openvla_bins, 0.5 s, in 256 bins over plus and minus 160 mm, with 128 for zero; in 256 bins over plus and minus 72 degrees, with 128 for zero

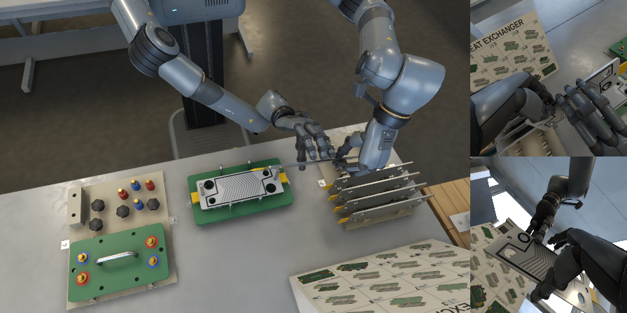R 186 8 693, 20 95 -22, 24 -27 -93, 96, tips 17 -13 122, 29 106 123, 6 107 125, -18 107 122. L 239 5 664, -35 19 92, -8 -98 17, 0, tips 17 -39 123, 24 -54 125, 6 -53 123, -14 -43 57. Base. Camera 803, 2 -52 -86

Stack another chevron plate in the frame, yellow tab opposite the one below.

130 137 127 128 128 128 255 128 128 128 128 128 128 128 128 128 128 128 128 128 128 128 128 128 128 0 128 128 128 128 128 128 128 127 129 128 128 128 128 128 128
